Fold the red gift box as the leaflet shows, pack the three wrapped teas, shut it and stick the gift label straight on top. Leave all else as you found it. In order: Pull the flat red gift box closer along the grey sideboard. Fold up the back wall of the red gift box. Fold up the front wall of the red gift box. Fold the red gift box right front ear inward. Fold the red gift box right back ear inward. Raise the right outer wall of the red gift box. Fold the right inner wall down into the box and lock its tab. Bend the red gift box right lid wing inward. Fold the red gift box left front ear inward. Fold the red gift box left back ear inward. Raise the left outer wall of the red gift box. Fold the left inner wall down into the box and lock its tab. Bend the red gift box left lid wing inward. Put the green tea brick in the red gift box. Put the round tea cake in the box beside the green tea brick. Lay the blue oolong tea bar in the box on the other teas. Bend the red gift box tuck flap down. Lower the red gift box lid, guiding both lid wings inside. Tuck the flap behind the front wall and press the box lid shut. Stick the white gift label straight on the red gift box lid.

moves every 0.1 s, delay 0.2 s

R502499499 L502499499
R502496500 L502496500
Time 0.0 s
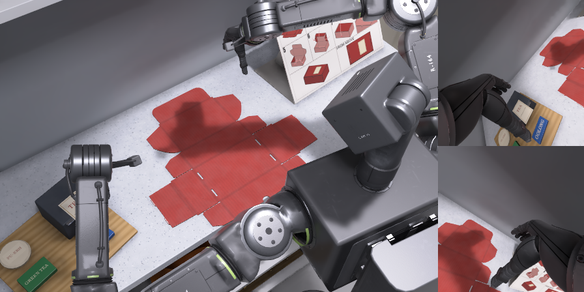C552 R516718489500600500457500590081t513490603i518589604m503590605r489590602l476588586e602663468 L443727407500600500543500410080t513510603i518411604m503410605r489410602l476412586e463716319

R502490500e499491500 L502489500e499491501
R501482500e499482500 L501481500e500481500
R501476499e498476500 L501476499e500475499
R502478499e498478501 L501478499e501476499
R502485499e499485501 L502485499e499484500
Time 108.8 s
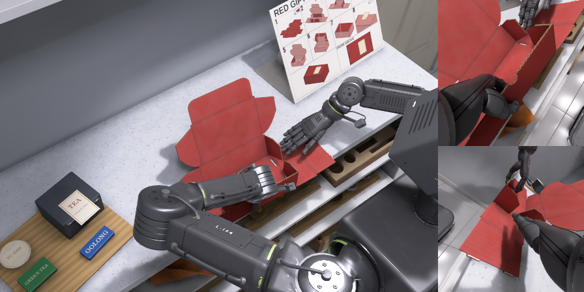C552 R573792479500600500407500462024t547587562i522621581m503627589r485622582l466603572e659736459 L528789426508597477529476407031t517463602i517421606m503419605r490419602l477420590e479707371

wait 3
Re498511494
Re496520489
Re494528484
Re493530483
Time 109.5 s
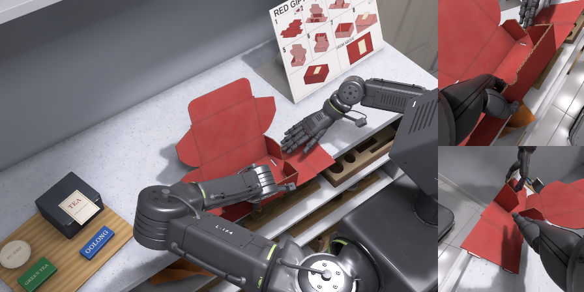C552 R573791479500600500407500462024t547587562i522621581m503627589r485622582l466603572e658738458 L528789426508597477529476407031t517463602i517421606m503419605r490419602l477420590e479707371

Re493526485
hold
hold
hold
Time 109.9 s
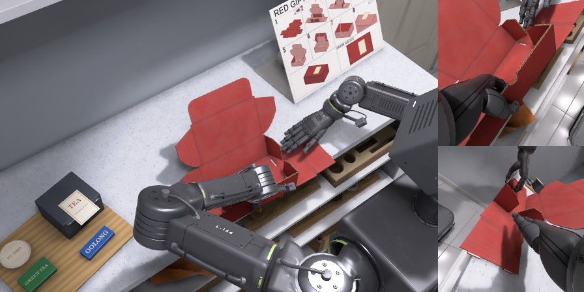C552 R573791479500600500407500462024t547587562i522621581m503627589r485622582l466603572e656747453 L528789426508597477529476407031t517463602i517421606m503419605r490419602l477420590e479707371

hold
R497501503500501500500
R488504517499506503500
R477508534498512506500
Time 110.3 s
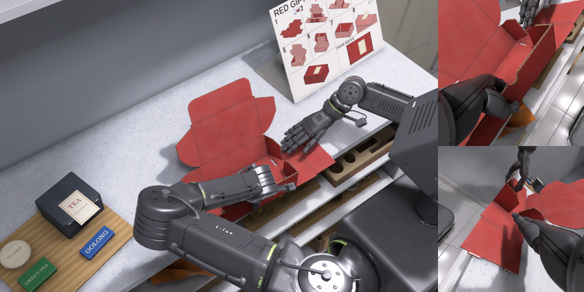C552 R573791479500600500407500462024t547587562i522621581m503627589r485622582l466603572e656747452 L528789426508597477529476407031t517463602i517421606m503419605r490419602l477420590e479707371

R468511547498517508500
R462512549497517509500
R455512537497509510500
R448510521497499511500
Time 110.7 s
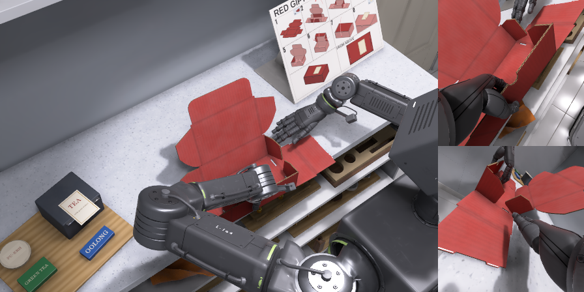C552 R564794491493600498403492477024t547587562i522621581m503627589r485622582l466603572e646750454 L528789426508597477529476407031t517463602i517421606m503419605r490419602l477420590e479707371

R443509506498489512500
R444507494498484511500
R457501483500484506500
R475495474501487500500
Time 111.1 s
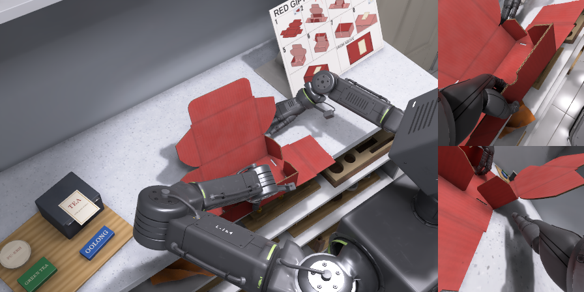C552 R546797495481598493406479471024t547587562i522621581m503627589r485622582l466603572e626750455 L528789426508597477529476407031t517463602i517421606m503419605r490419602l477420590e479707371

R492490469503490496500
R502489468503492494500
R504491476502495495500
hold
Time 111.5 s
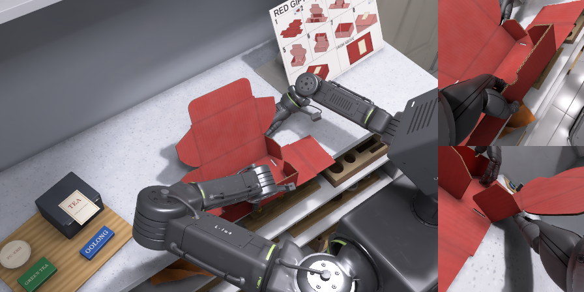C552 R541795486483598493411482459024t546588562i522621581m503627589r485622582l466603572e623750455 L528789426508597477529476407031t518463602i517421606m503419605r490419602l477420590e479707371

hold
R500500501
R501501509
R505502518500501500500t502499500
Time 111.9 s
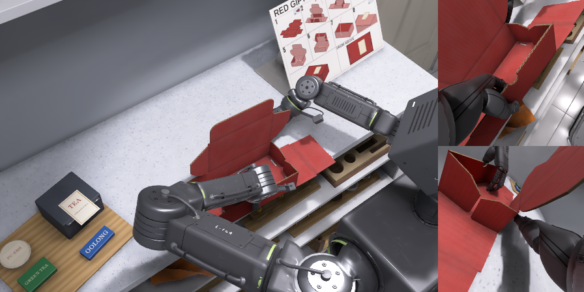C552 R542794483486599493411484457023t545588562i522621581m503627589r485622582l466603572e625751454 L528789426508597477529476407031t518463602i517421606m503419605r490419602l477420590e479707371

R517502525501505498500
R529500525502511495500
R539497519502516493500t499500500
R543495510503520492500t499500500
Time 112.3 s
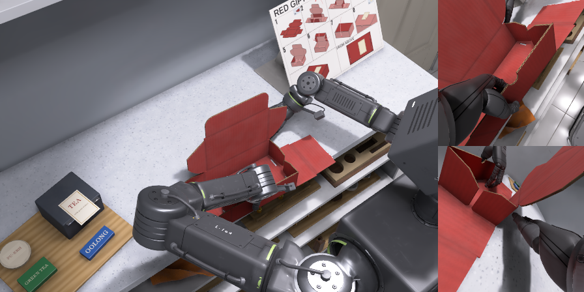C552 R546794489488599494409486461024t547587562i522621581m503627589r485622582l466603572e626749456 L528789426508597477529476407031t518463602i517421606m503419605r490419602l477420590e479707371

R547495499502521492500
R549496489502521493500
R552498477501517497500e569495484
R553500467500514500500
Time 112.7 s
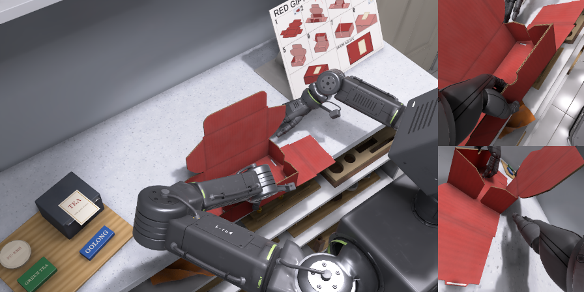C552 R561792491495600499402495482024t546587562i522621581m503627589r485622582l466603572e644750454 L528789426508597477529476407031t518463602i517421606m503419605r490419602l477420590e479707371

R553501460499511502500
R550502459499510503500
R535501469
R519501482
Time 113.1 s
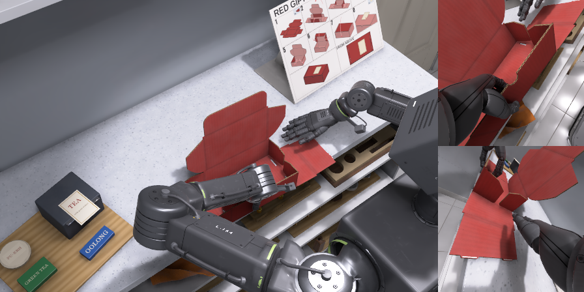C552 R578792480494600501400494497024t546587562i522621581m503627589r485622582l466603572e667746447 L528789426508597477529476407031t517463602i517421606m503419605r490419602l477420590e479707371

hold
R501501499499500500500
hold
hold
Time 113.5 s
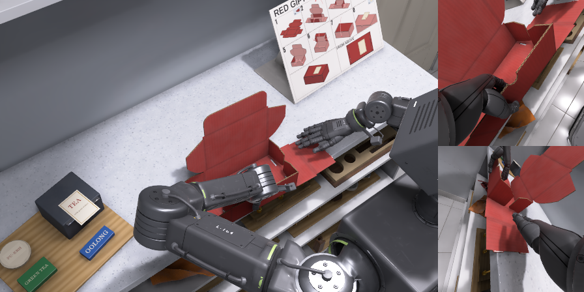C552 R583792475493600500400493500024t546587562i522621581m503627589r485622582l466603572e674743444 L528789426508597477529476407031t517463602i517420606m503419605r490419602l477420590e479707371

R509504486501507502500
R519507472501514505500
R527510458502520507500
R528509454502522508500e543488456
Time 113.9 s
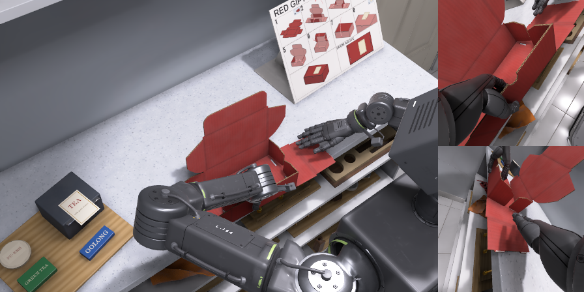C552 R585793472491600501401491506024t546587562i522621581m503627588r485622582l466603572e678741442 L528789426508597477529476407030t517463602i517421606m503419605r490419602l477420590e479707371

R526509452502522509500e537501441
R525509453502522509500e530513424
R525509454502522509500e522520408
R525512457502522508500
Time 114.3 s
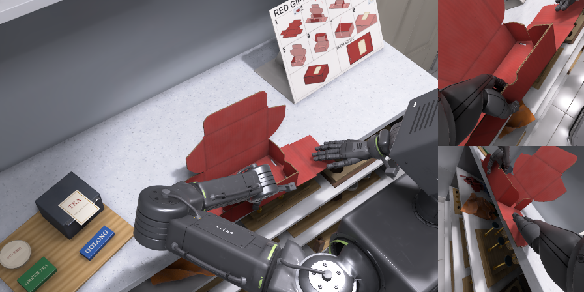C552 R594796457482598507406481530024t546587562i522621581m503627588r485622582l466603572e691740425 L528789426508597477529476407031t517463602i517420606m503419605r490419602l477420590e479707371

R517524464503520507500
R507535472503517505500
R495535489502511504500
R486525506501506502500 Li500499500
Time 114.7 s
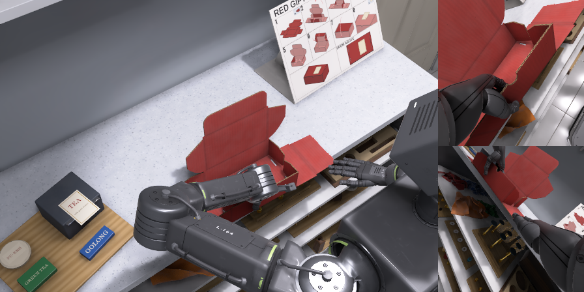C552 R600802445476596515418471549024t546587562i522621581m503627588r485622582l466603572e693748394 L528789426508597477529476407031t518463601i517420606m503418605r490419602l477420590e479707371

R483510518
R484497522
R487484518500500500500
R488473515500498500500
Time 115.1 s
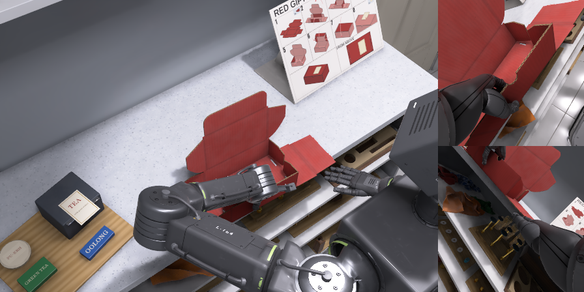C552 R596808448475595517421469553024t546587562i522621581m503627588r485622582l466603572e687755391 L528789426508597477529476407030t518463601i517420606m503419605r490419602l477420590e479707371

R486467514500495500500
R482463516500491500500
R480461513500485500500
R480459508500481500500
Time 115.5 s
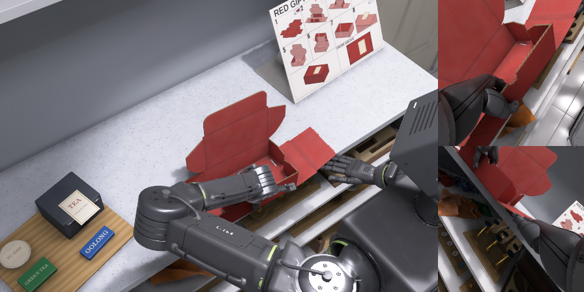C552 R592798452474595516419469550024t546587562i522619583m503627588r485622582l466603572e687754400 L528789426507597477529476407031t518463601i517420606m503418605r490419602l477420590e479707371

R478461502500477500500
R475466498500476500500i501502498
R469472494500476501500i501502497
R466478492499477500500
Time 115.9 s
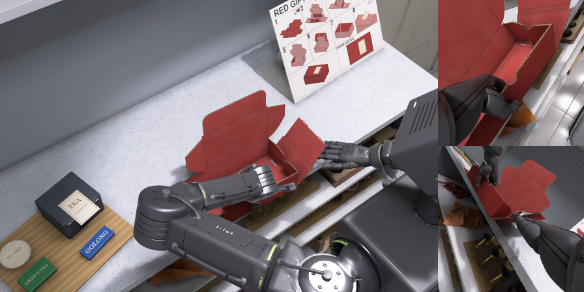C552 R585786454471595510409470529024t546587562i521620583m503627588r485622582l466603572e689746422 L528789426507597477529476407030t518463601i517420606m503419605r490419602l477420590e479707371

R473486493499484500500i502502497 L499510498
R486493497499490501500i502501499
R503499505500493506500i502502498
R517503513500491511500i501501500e518453517
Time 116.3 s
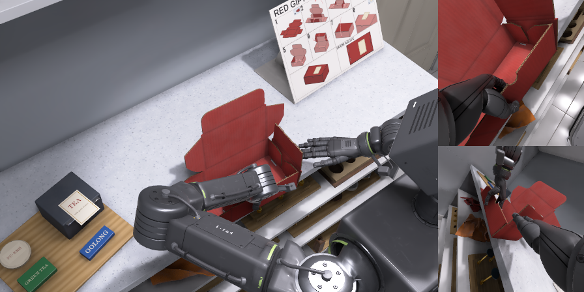C552 R576780451470595504405470511025t546587562i522621580m503627588r485622582l466603572e684743435 L528789426508597477529476407030t518463602i517421606m503419605r490419602l477420590e479707371

R525505520500491513500m500502497e518445519
R524505525500494513500e514462509
R520504525500496512500e510494491
R517503522500496512500i500499501
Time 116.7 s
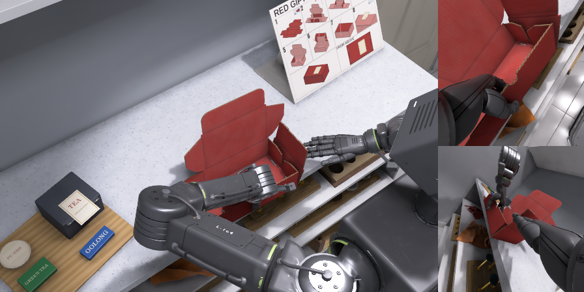C552 R582781456458591500409458501025t546587562i523622580m503627588r485622582l466603572e689728439 L528789426508597477529476407030t518463602i517421606m503419605r490419602l477420590e479707371

R517503522500494514500i500498501m500502497
R520503526500492517500i500499500
R521503529499491520500
R521503529499491521500
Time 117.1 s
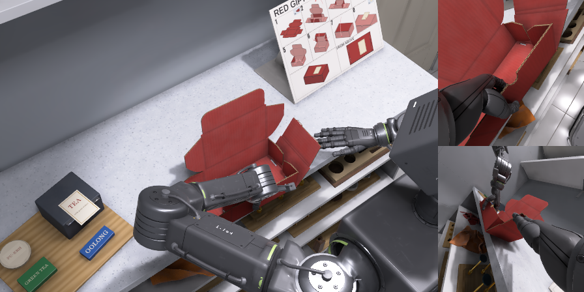C552 R588781463445584497416445496023t546587562i523619582m503627588r485622582l466603572e690738430 L528789426508597477529476407030t518463602i517420606m503419605r490419602l477420590e479707371

R515503522499493517500
R508502513
hold
hold
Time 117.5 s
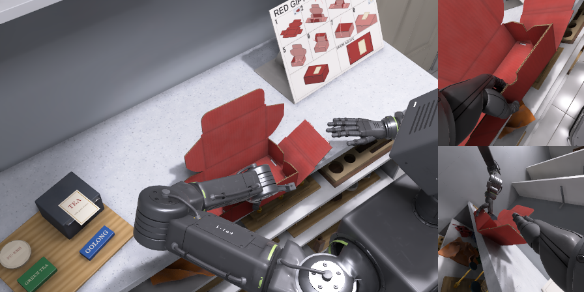C552 R593782471430571490430430491024t546587562i523620581m503627589r485622582l466603572e684750425 L528789426508597477529476407030t518463602i517421606m503419605r490419602l477420590e479707371

hold
Rm500501498
Rt506496502i499498503m500501499
Rt518478514i497489512m500493506r501496504
Rt515453530i496481518m500480513r502487511l502497504
Rt491431539i496474519m500468515r503482514l506492508
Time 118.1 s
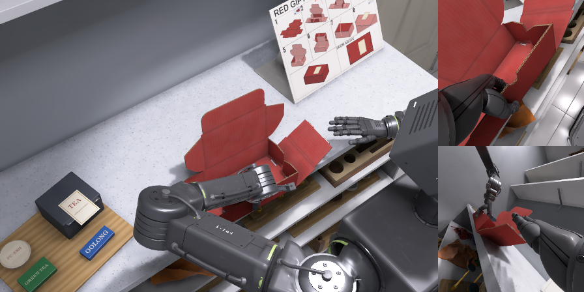C552 R593782471430571490430429490027t553582566i522618585m503625590r485621583l466603572e683750425 L528789426508597477529476407030t518463602i517421606m503419605r490419602l477420590e479707371

Rt452422529i497482511m500471509r504478514l508490509
Rt455444515i499487507r503482510l507490509
Rt467468501r502486506l504493506
Ri500498501
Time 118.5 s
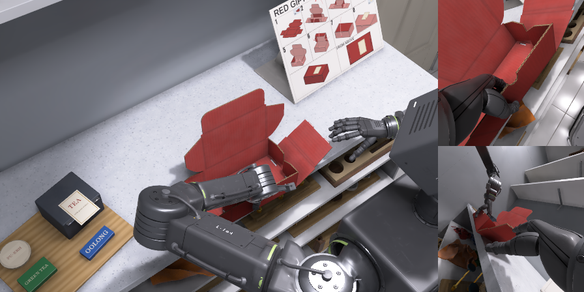C552 R593782471430571490430429490077t527501606i518591603m504591605r489598599l474593582e683750425 L528789426508597477529476407030t518463602i517421606m503419605r490419602l477420590e479707371

R498500500t493501500i500495502m500497501r500495501l502496503
R487503495500496500500t497510501i500490502m500492501r500492500l502494504e495501507
R474505488500492499500t498510501i500489501m500487501r500488500l501491505
R466499483501493495500t499504500i500491500m500489500r500488500l501492504
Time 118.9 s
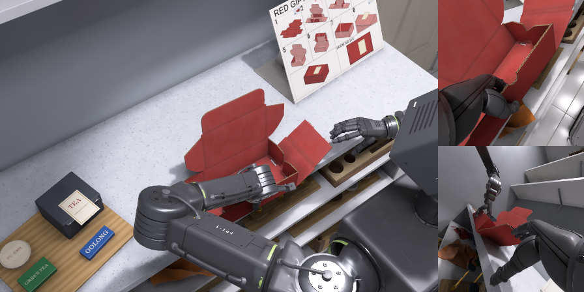C552 R592782471430571490430429490079t513494605i518585606m504587605r490588602l476587586e683750425 L528789426508597477529476407030t518463602i517421606m503419605r490419602l477420590e479707371

R465489481501497489500t500502499i500498499m500496499r500495500l500496502
R470479482502503483500t500503500i500498500m500498500r500497500l500497501
R475472483503507480500t500506500i500498500m500499500l500498501
R474470482504507479500t500517500i500491500m500494500
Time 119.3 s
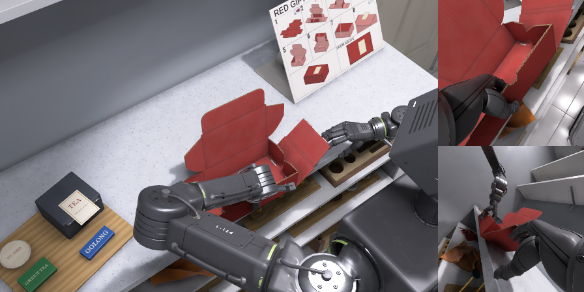C552 R582780465438577487424437485064t513501605i518577605m504577605r490577602l477579590e682747431 L528789426508597477529476407030t518463602i517421606m503419605r490419602l477420590e479707371

R471470481504505479500t501526498i499486500m500492499
R467471481504501479500t500497500i500502500m500501500 L499510498496500499500
R464473482503499479500
R462479484503497482500m500506500
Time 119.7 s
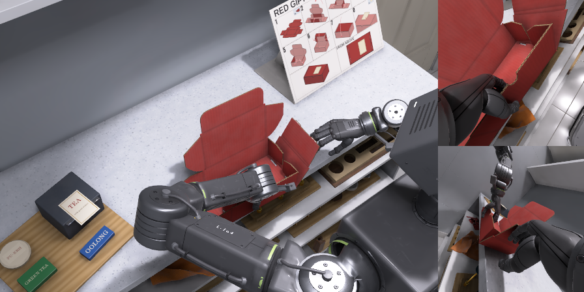C552 R574772459458590494410457487037t513519604i517567606m504571605r490576602l477577591e682732445 L528789426508597477529476407030t518463602i517421606m503419605r490419602l477420590e479707371

R461486485503495486500m500504500
R463494486502494491500m500502500
R465500487501492495500m499500500
R467506489500490499500m500499500
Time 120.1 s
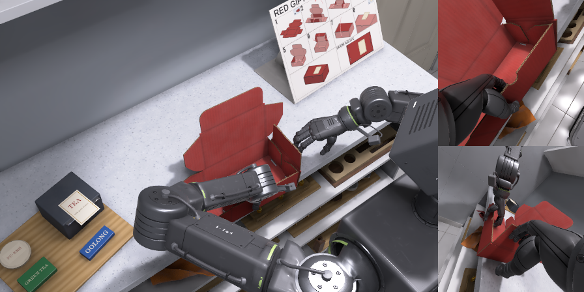C552 R563766454475597495405474482059t513504605i518574606m504577605r490576602l477577591e668738453 L528789426508597477529476407030t518463602i517421606m503419605r490419602l477420590e479707371

R469509491500487501500i500505499
R474515494499483502500
R480519497499480502500i500506499
R486523500500481499500
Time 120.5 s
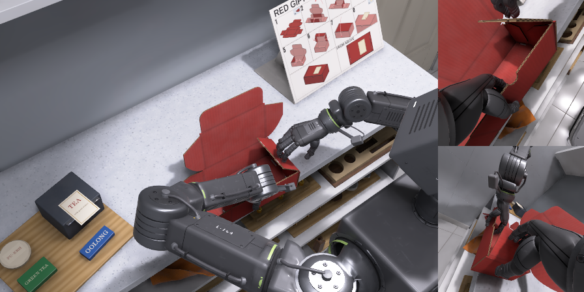C552 R553769450476597492408475469058t513504605i517574605m503576605r490576602l477577591e656744455 L528789426508597478529476407030t518463602i517421606m503419605r490419602l477420590e479707371

R489526500503484495500i500504500
R493527501506488489500i500501500
R496527501509492485500i500498500
R498520502508495486500
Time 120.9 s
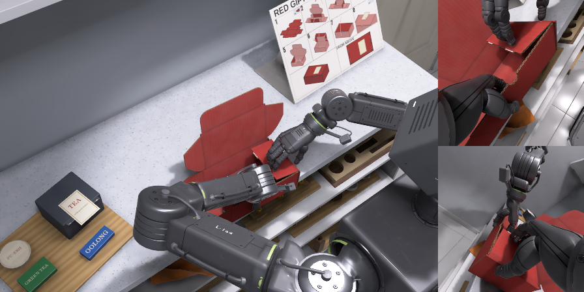C552 R549777450482598489415479451060t513504605i517579605m503575605r490576602l477577591e648747456 L528789426508597478529476407030t518463602i517421606m503419605r490419602l477420590e479707371

hold
hold
Ri500499501
hold
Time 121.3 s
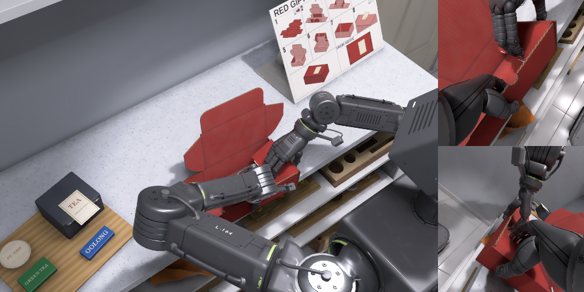C552 R549781450494600496416493447060t513504605i517576605m504576605r490576602l477577591e643746457 L528789426508597478529476407031t518463602i517421606m503419605r490419602l477420590e479707371

hold
R496502502501500499500t500502500i500501500r500495500l500496501
R494504503501500498500t500503500l500495501
R495506503r500495500l500494501
R498509503t500503500r500495500l500495500
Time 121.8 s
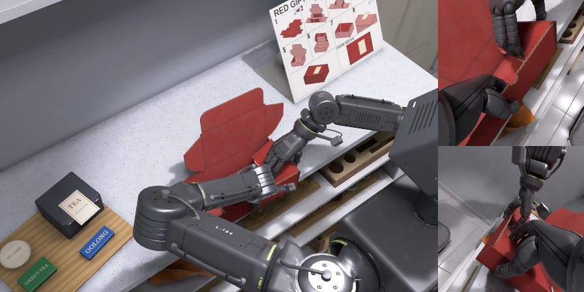C552 R549782451495600497416494447059t513505605i517576606m504576605r490573602l477574592e642746457 L528789426508597478529476407031t518463602i517421606m503419605r490419602l477420590e479707371

R501511503t500503500r500495500l500496500
R503513503t500506500i500496500m500498500r499500500l500503500
R503513503
R503512503t500506500i500495500m500497500r499500500l500502500
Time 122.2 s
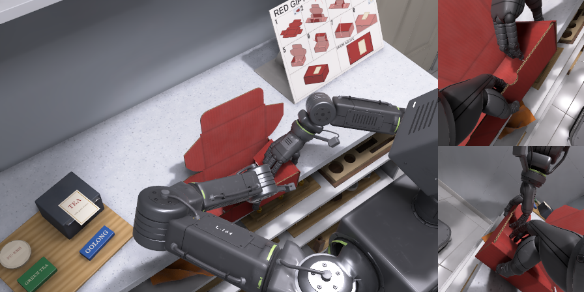C552 R549785451496600497416495447055t513508605i517576605m504576605r490569602l477570592e641747457 L528789426508597478529476407031t518463602i517421606m503419605r490419602l477420590e479707371

R503512503t500506499i500496500m500496500r500499500l500497500
R503511503i500495500m500495500l500496500
R503511503t500505499i500495500m500495500r501499500l500496499
R503510503t500505500i500495500m500495500l500496499
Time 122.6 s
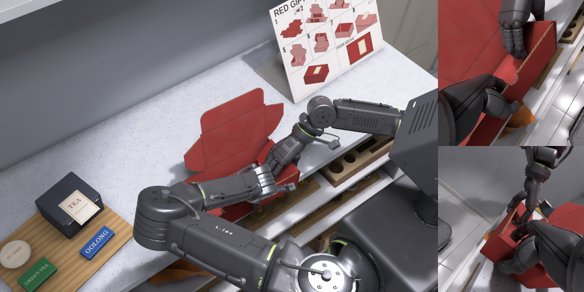C552 R550788452495600497416494447045t513514604i517571605m504572605r489570602l477570592e642748456 L528789426508597478529476407031t518463602i517421606m503419605r490419602l477420590e479707371

R503508503t500505500i500495500m500496500r500499500l500497500
R504507503t500504500i500495500m500496500l500497500
Rt500504500i500495500m500496500l500497500
R504504503r500499500
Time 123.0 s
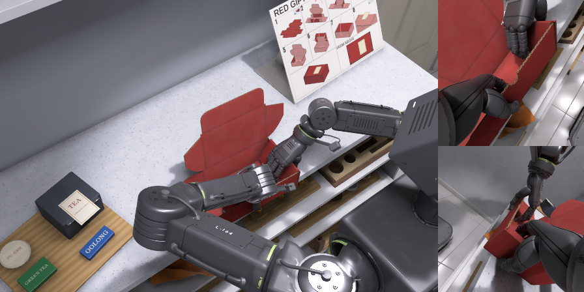C552 R551790453495600497416494447036t513519604i517568605m504568605r490569602l477565592e643748456 L528789426508597478529476407031t518463602i517421606m503419605r490419602l477420590e479707371

R504503503
R504502503t500503499r500499500
R504501503t500504499i500495500m500496500r500499500
Rt500504498i500494499r500499500
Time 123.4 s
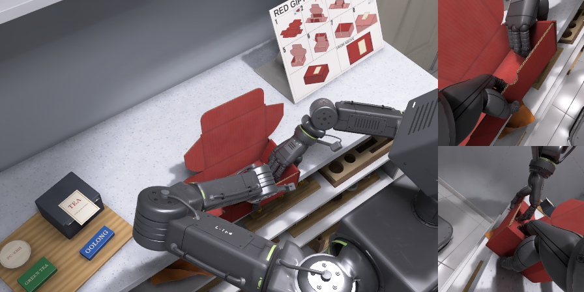C552 R552791453495600497416494447033t513522604i517567605m504567605r489568602l477563592e644748456 L528789426508597478529476407031t518463602i517421606m503419605r490419602l477420590e479707371

Rt500504499i500493499m500495499
R502500502t500504499i500492499r500498500
Rt500505499m500494499
R502499502t501506499i500491499
